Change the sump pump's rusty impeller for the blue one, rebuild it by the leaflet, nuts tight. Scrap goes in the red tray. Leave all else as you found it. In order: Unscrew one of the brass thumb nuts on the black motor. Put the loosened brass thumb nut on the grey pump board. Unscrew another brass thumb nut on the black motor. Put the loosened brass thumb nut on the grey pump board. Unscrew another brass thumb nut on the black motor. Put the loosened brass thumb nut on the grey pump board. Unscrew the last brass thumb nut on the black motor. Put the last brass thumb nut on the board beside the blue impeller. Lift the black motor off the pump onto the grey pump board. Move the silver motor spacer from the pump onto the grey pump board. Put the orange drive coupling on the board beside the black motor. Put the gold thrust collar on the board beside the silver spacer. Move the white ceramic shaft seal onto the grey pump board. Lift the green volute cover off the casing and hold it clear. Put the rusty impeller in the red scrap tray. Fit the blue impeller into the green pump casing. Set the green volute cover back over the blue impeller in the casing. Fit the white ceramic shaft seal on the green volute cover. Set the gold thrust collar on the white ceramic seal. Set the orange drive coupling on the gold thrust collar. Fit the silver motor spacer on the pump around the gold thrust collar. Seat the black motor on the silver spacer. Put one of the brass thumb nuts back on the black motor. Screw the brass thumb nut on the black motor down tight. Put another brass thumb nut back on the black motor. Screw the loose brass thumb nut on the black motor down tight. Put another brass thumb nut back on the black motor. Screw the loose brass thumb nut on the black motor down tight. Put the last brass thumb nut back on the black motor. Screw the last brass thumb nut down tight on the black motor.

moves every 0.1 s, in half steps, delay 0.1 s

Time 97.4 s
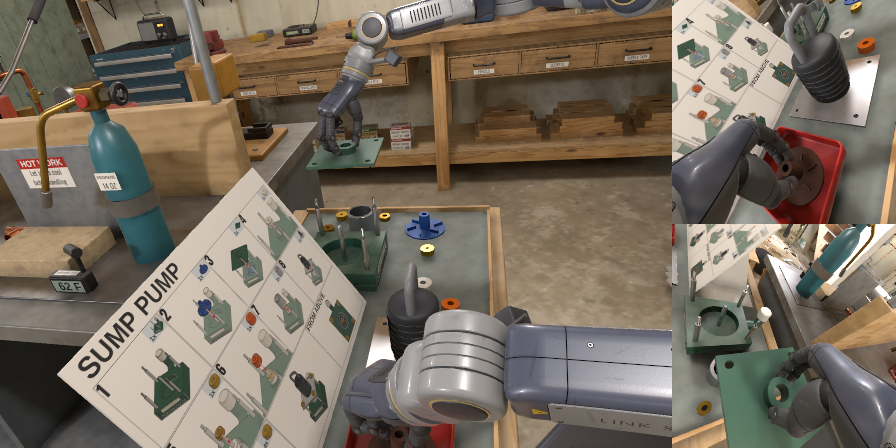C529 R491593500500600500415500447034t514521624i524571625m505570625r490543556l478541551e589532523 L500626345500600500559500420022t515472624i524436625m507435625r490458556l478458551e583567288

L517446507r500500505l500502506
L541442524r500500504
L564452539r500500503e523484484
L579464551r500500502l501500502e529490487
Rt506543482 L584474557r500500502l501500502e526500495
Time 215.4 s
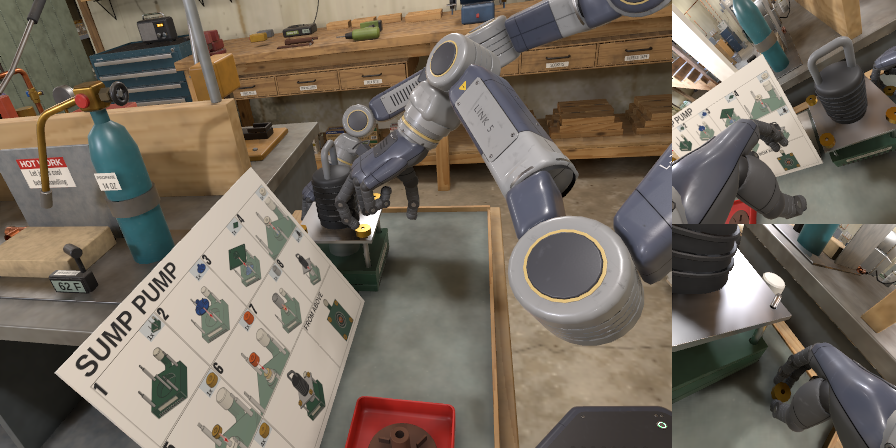C529 R476632482503599489404500472019t515529624i524562626m506565625r490540562l479539555e572555507 L505589410499600506600502494070t516495624i524411625m506410625r491460564l478460558e543570334

R501470498 L530482438496534499500l501501501
R500450494r500501497l500501498 L533484436496534499500
R501428484 L531484436496532501500
R499416473e494444515 L530482438496532501500e543496435
R495410467t502513497r499501498l500501499e487438509 L530482438496534499500
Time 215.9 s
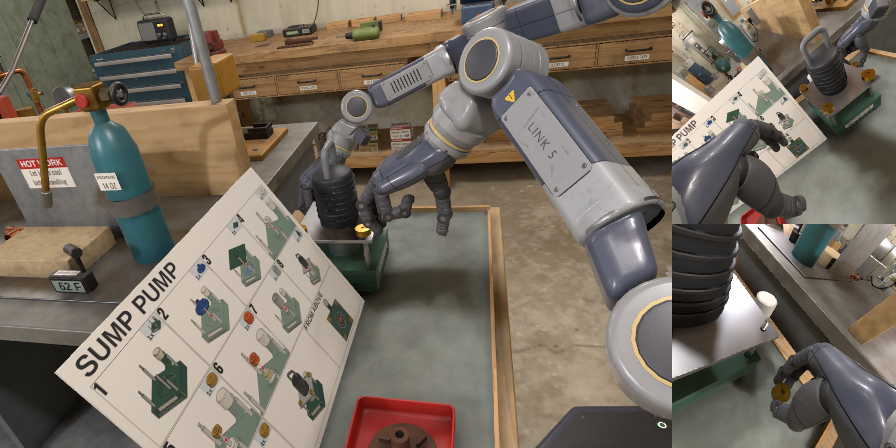C529 R476622481503599489404500472019t515529624i524562626m506565625r490541558l479540552e572549510 L513585393499600503593502464070t515495624i524411625m506410625r491460566l479461559e553572314

R495408459e484438504 L529484442496532499500
R495412451e482446497 L519490464498520499500
R496424449r500502499l500501499e483452493
R502464451e486472492
R509502455e486490490 L500500500
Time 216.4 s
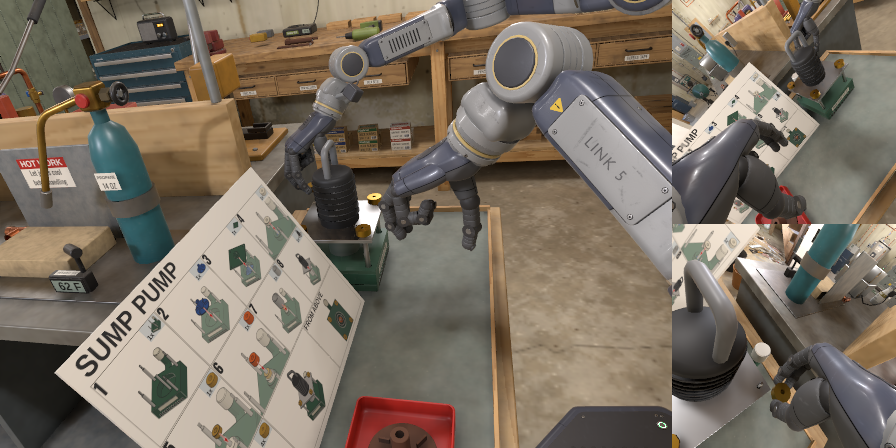C529 R474598469503599489404500472019t515529624i524562626m506564625r490542556l478542551e569532512 L519582381500600501583501444070t515495624i524411625m506410625r491460566l479461559e563571303

R508510473
R505502491
R503500497
hold
hold
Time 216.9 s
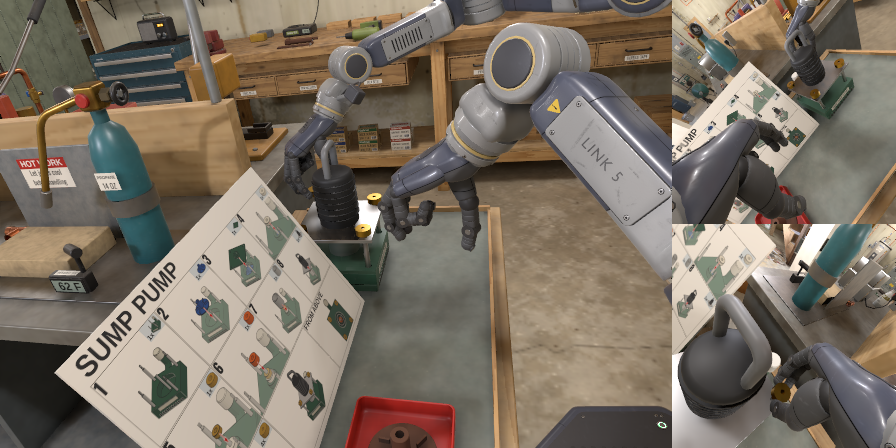C529 R475599463503599489404500472019t515529624i524562626m506564625r490543556l478542551e567531510 L519582381500600501583500444070t515495624i524411625m506410625r491460566l479461559e562571303

hold
R502498501 L502500501
hold
hold
R502500501 L502498501
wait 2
R504502499
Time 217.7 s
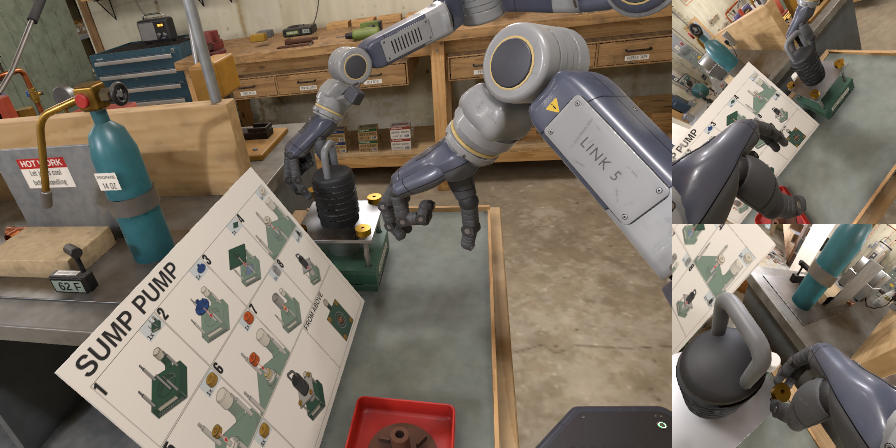C529 R475599463503599489404500472019t515529624i524562626m506564625r490543556l478542551e567531510 L519582381500600501583500444070t515495624i524411625m506410625r491460566l479461559e562571303

R504506499
R504510499
R502512501
R502512501
R502510499t502510497i498494498m500496498
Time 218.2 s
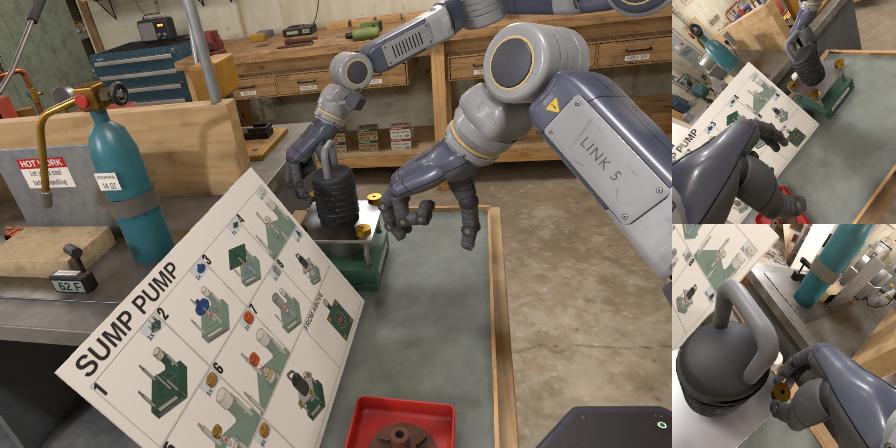C529 R475602463503599489404500472019t515529624i524562626m506564625r490543556l478542551e567533510 L519582381500600501583500444070t515495624i524411625m506410625r491460566l479461559e562571303

R502506499t501504499i499498499m500498499
R502502499t500499500i500501500m500501500
Rt500498500i501502500m500502500
Rt500497500i500503500m500504500
Rt500496500i500504500m500504500
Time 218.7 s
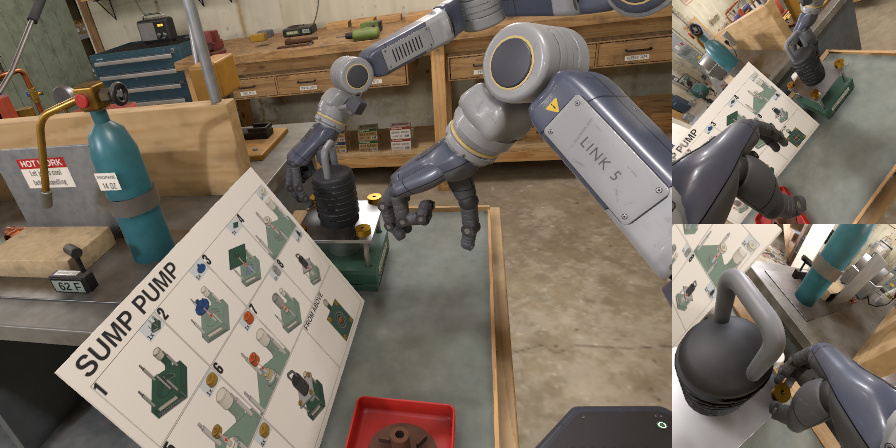C529 R475603463503599489404500472023t515527624i524564626m506566625r490543556l478542551e567534510 L519582381500600501583500444070t515495624i524411625m506410625r491460566l479461559e562571303

R501500504t500496500i500507500m500505500r500498504l500498503
R493498523m500503500l501497505
R483496537r500498507l500499503
R469498522i499501500r500500504l501499505
R463500490r500500504
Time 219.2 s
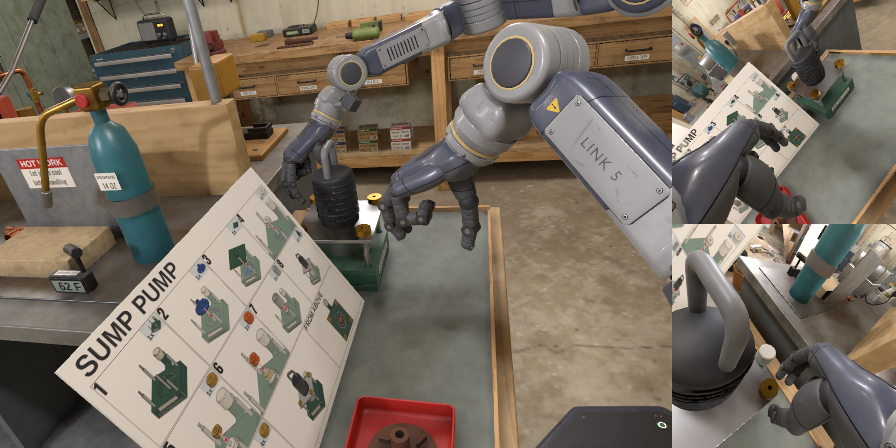C529 R471603469503599488404500472034t515523624i524572626m506571625r490541562l478540556e566537509 L519582382500600501583500444070t515495624i524411625m506410625r491460566l479461559e562571303

R486498446l501499504e468492472
R520496421r500500502e486472490
R564498443e515470519
R588498481t518505502r500499501e544478542
R549496547t512507500r500499501e545498538
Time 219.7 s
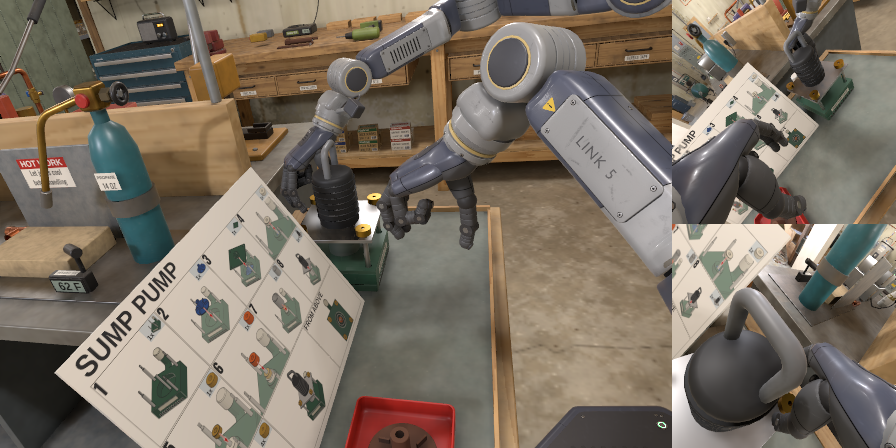C529 R477604459503599489404500472037t511519624i523572626m506572625r490541565l479539560e565532508 L519582382500600500583500444070t515495624i524411625m506410625r491460566l479461559e562571303

R492498579t502502500e523524515
R444502559t499500500m499491499e479530479
R426504510i499495499m499491499e445522451
R460500445m500498500e449500454
R511498416t499500500m500501500e478478481
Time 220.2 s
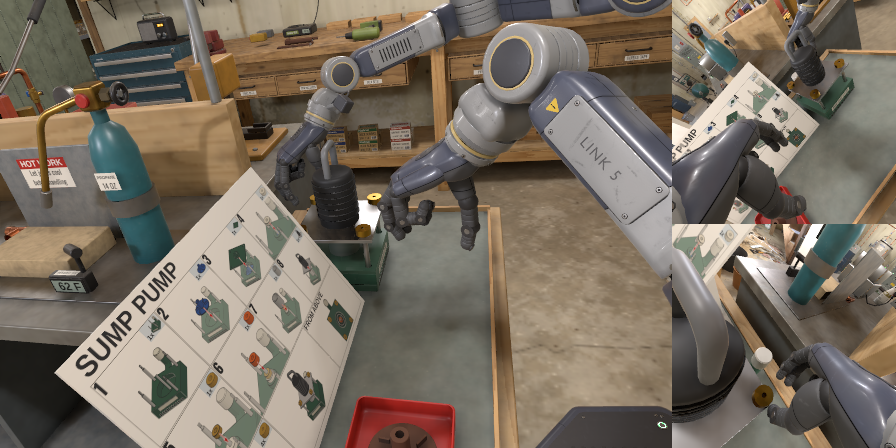C529 R469604467504599488404500472034t514522625i524571625m506570625r490540566l479539560e565536508 L518582382500600500583500444070t515495624i524411625m506410625r491460566l479461559e562571303

R563496441t505503500e517472519
R588496481t518506501e544478542
R549496547e545500538
R494500579t502502500e526522518
R444504559t499500500m498492498e477532479
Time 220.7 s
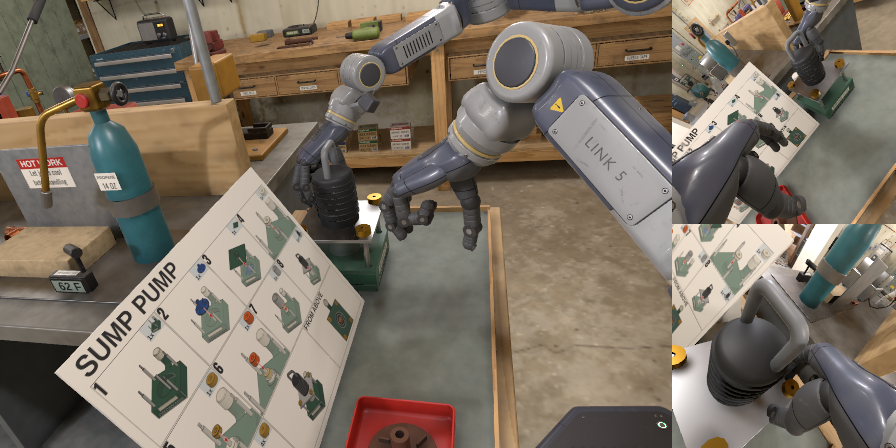C529 R480603463503599488404499471038t517523624i524571625m508581627r490540566l479539560e570531512 L519582380500600501583501444070t515495624i524411625m506410625r491460566l479461559e562571303

R424504512m499491498e444522449
R461500445t499499500m500498499e449502454
R513498416e476478481
R563496441m500501500e517470519
R588498481t517505502e544476542
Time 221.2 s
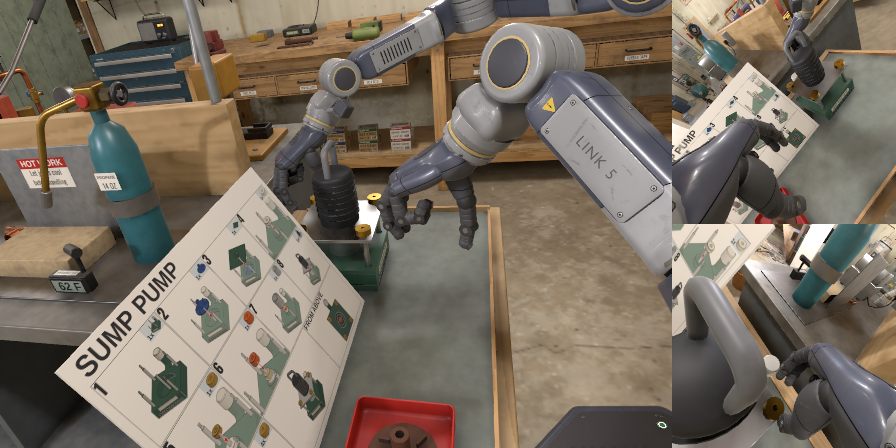C529 R472604461504599490404501472040t499515623i524571625m506571625r490540566l479539560e563533506 L518582382500600500583500444070t515495624i524411625m506410625r491460566l479461559e562571303

R550498545t511507500e545498538
R494500579t502502500e526524518
R446504559t499500500m499492499e482532482
R424504510m499491498e447524452
R460500445m500498500e450502455
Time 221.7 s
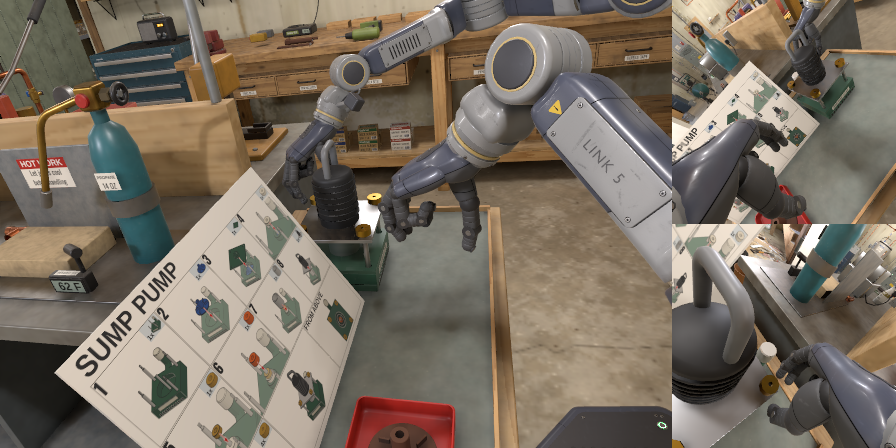C529 R470604468504599488404500472033t516523624i524572625m506571625r490540566l479539560e565535508 L519582382500600501583500444070t515495624i524411625m506410625r491460566l479461559e562572303

R511496416e475478478
R563496441m500501500e514472516
R588498481t517505501m500501500e546478542
R549496547t511507500e545498538
R494498579t502502500e524526517
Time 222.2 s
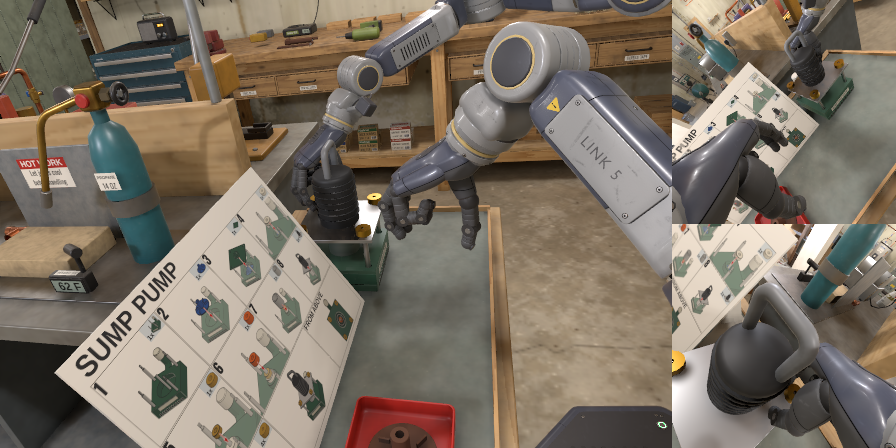C529 R480603460503599489404500472036t515522624i524571625m507575626r490540566l479539560e567530511 L519581381500600501583500444070t515495624i524411625m506410625r491460566l479461559e562571303

R444504559t499500500m498492498e479532479
R424504510m499491498e447522452
R460500443m500498500e449500454
R513498416e478480481
R563494441m500501500e514466516
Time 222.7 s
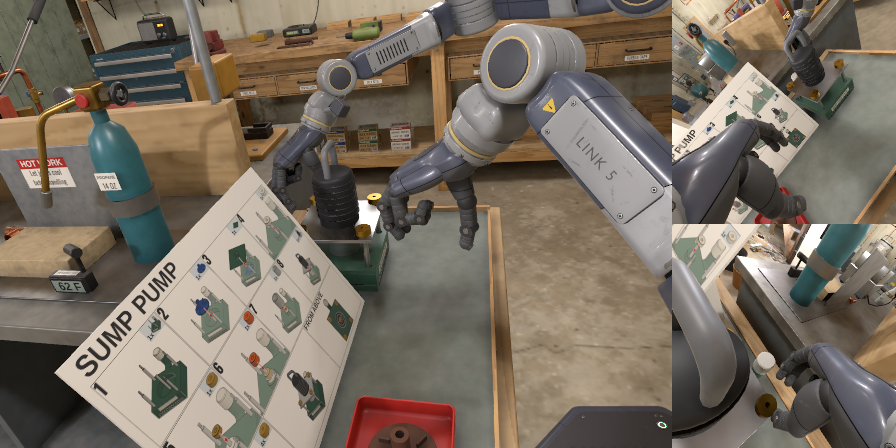C529 R469604464504599490404501472036t504519623i524571625m506570625r490540566l479539560e563534506 L518582382500600500583500444070t515495624i524411625m506410625r491460566l479461559e562572303

R588496481t517505502e544474542
R549498547t511506500e545500538
R494500579t502502500e522528517
R444504559t499500500m498492498e482534482
R424506510m499491498e449526452
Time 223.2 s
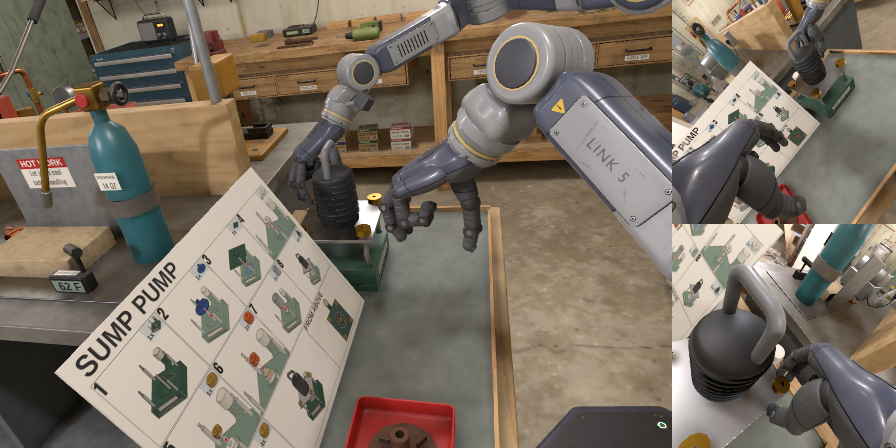C529 R474604468503599489404500472035t516523624i525573625m506572625r490540566l479539560e568533511 L519582381500600501583500444070t515495624i524411625m506410625r491460566l479461559e562572303

R460500445m500498500e450500455
R513496416m500501500e475476478
R564496441e514468516
R588498481t517505501m500501500e544474542
R550498545t511506500e549500541
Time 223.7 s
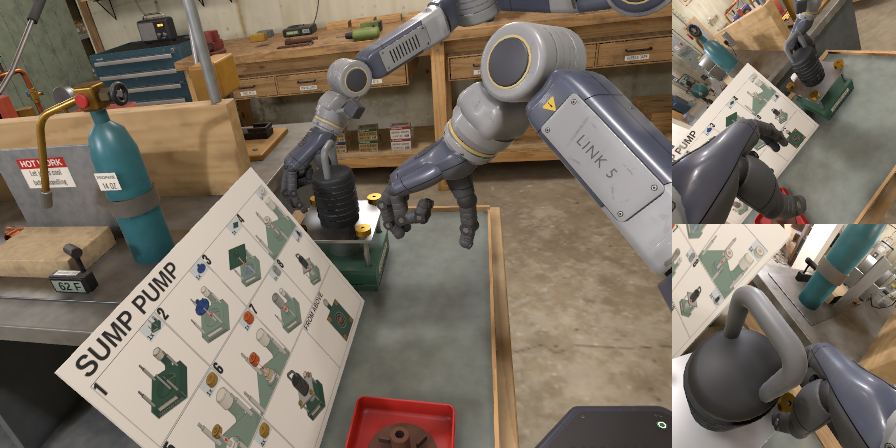C529 R479604459503599489404500472035t514521624i524571625m506571625r490540566l479539560e567528510 L519582382500600501583500444070t515495624i524411625m506410625r491460566l479461559e562572303

R494498579t502502500e526528520 Le498498501
R444504559t499500500m499491498e482534482
R424504510m499491498e444524449
R462500443m500498500e452502455
R513498416m500501500e480480482
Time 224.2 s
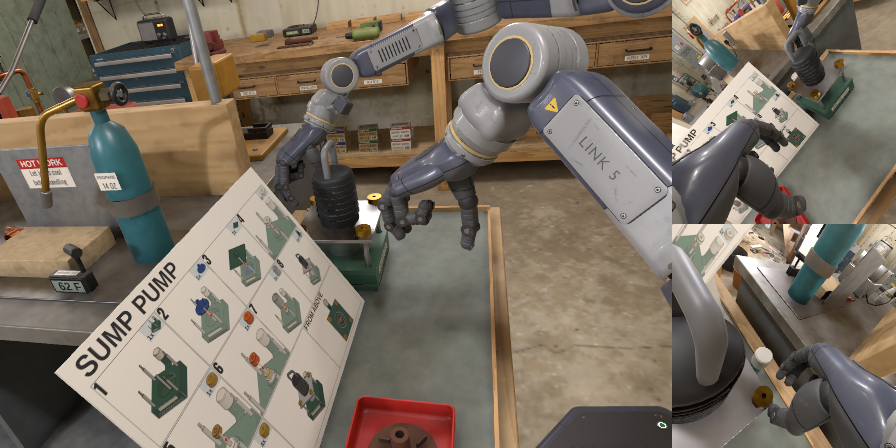C529 R468604467504599488404500472034t514522624i524571625m506570625r490540566l479539560e564534507 L518582382500600500583500444070t515495624i524411625m506410625r491460566l479461559e562571303

R563498441e516466517
R588498481t517504502m500501500e546470542
R550496545t513506500e549498541
R494500579t502502500e528532520
R446504559t499500500m498492498e480536482
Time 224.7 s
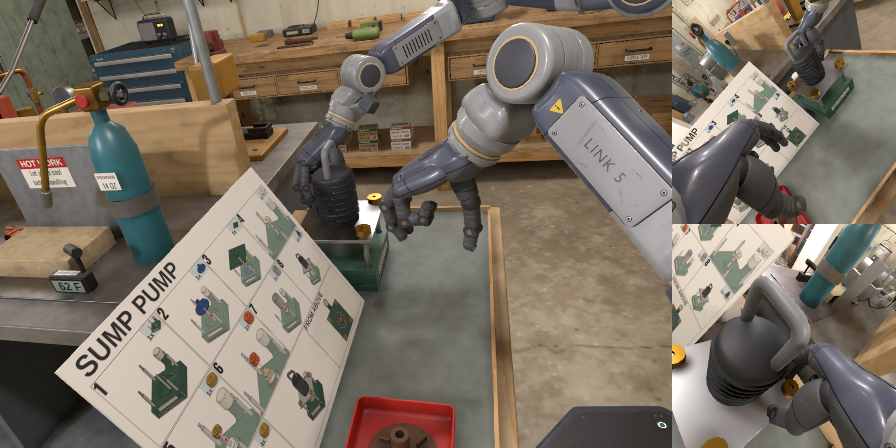C529 R478603465503599488404499471038t517523624i525575626m507578626r490540566l479539560e569531512 L519582380500600501583501445070t515495624i524411625m506410625r491460566l479461559e562572303

R422504517m499491498e446526449
R447502489m500498500
Rt499500500m500500501
hold
Rm500501500 L504498499
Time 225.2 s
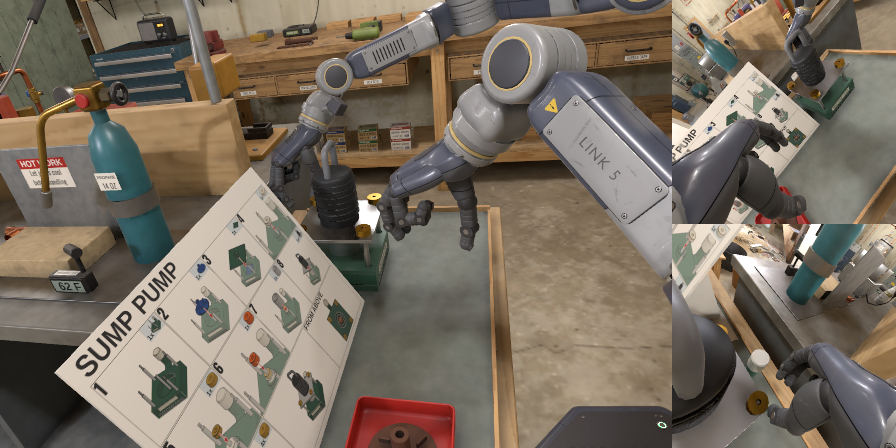C529 R467604468504599489404500472033t515523624i524571625m506571625r490540566l479539560e563534506 L518582381500600501583500444070t515495624i524411625m506410625r491460566l479461559e563571303

R502498499
hold
R507500475
R521498433
R547498430e501468504
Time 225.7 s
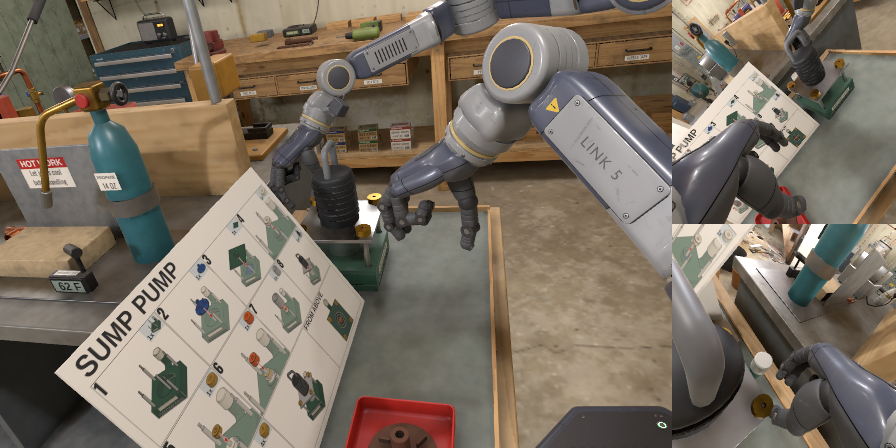C529 R468604465503599489404500473033t509523624i524571625m506571625r490540566l479539560e562534506 L518582382500600501583500444070t515495624i524411625m506410625r491460566l479461559e563571303

R582498459t513499502e531462532
R575496507t520504502e548480543
R522496571t508503500e541516532
R467502572t501501500e504536501
R426504539t499500500m498488498e460534464
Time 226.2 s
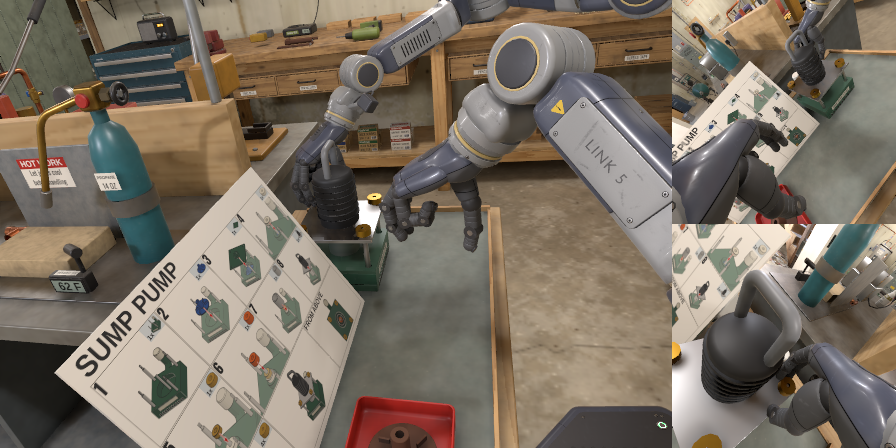C529 R477604466503599489404500471037t517522624i525575626m507575626r490540566l479539560e569531511 L519582380500600501583501444070t515495624i524411625m506410625r491460566l479461559e562572303

R437502480t498500500e444516449
R486500423500500500500m500499500e462488464
R538496425m500501500e493468496
R580496460t512505501e532466532
R574496511t520507502m500501500e548486543
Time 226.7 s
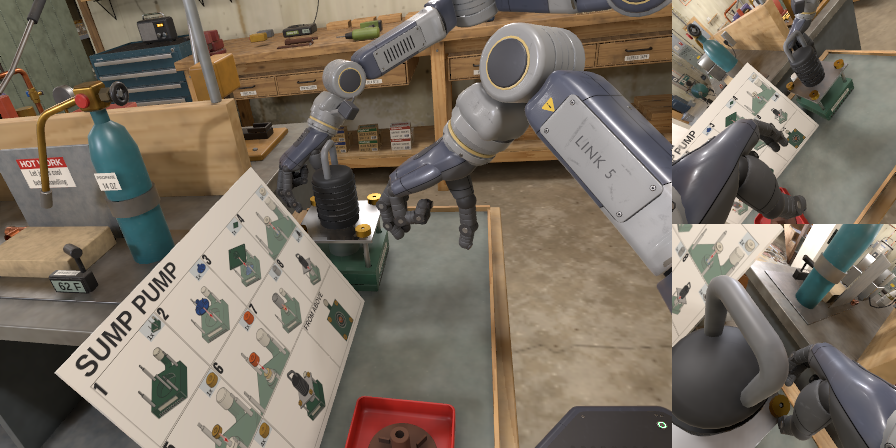C529 R474604459504599489404500472038t505518624i524571625m506571625r490540566l479539560e563530507 L518582382500600500583500444070t515495624i524411625m506410625r491460566l479461559e562571303

R520498574t506503500e539514532
R478502577t500501500
R459504549t498499500m497489498
R469504506500494500500
R497498468500478500500m500499500
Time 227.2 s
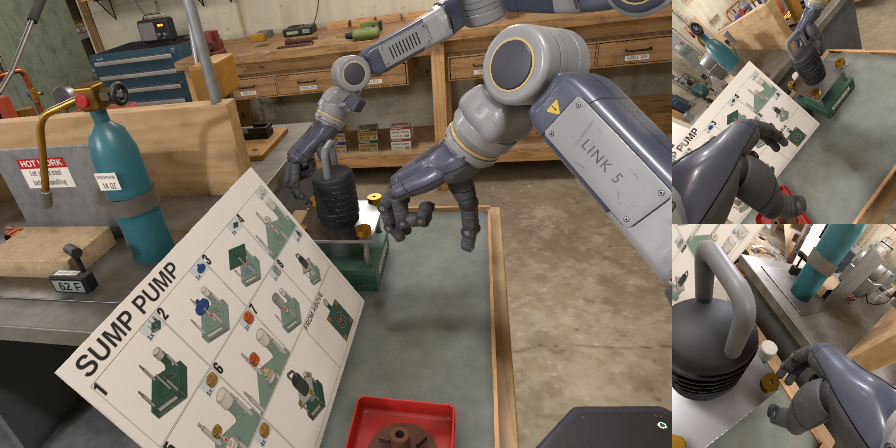C529 R474604469504599488404500471034t515523625i524572625m506571625r490540566l479539560e568532511 L518582381500600501583500444070t515495624i524411625m506410625r491460566l479461559e562571303

R512496464502476501500t500505500i500495500m501495500
R510496478
R504498493500496500500t500505500i500495500m500495500
Rt500505500i500495500m500495500
R502500501t500500499i500495500m500495500
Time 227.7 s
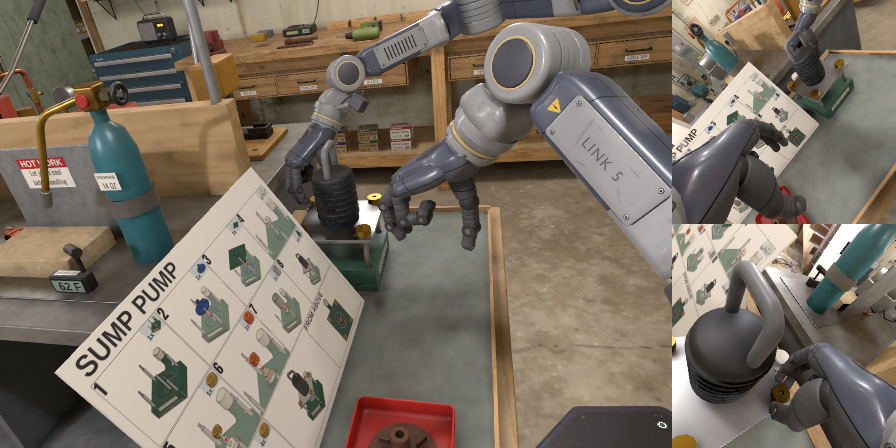C529 R475604463505599489409500458024t515527625i524566625m507565625r490540566l479539560e566535509 L519582381500600501583500444070t515495624i524411625m506410625r491460566l479461559e562571303

Ri500495500m500500499
Rt500502499i500499500m500498499
Rt501513498i499496499m499494498r500500499l500500499
R504498501500510500500t502521494i498492497m499490496r500500497l500500497
R502498501500524500500t502522494i498491497m499489496l501500497e499472502
R502498501499534502500r500500497l501501497
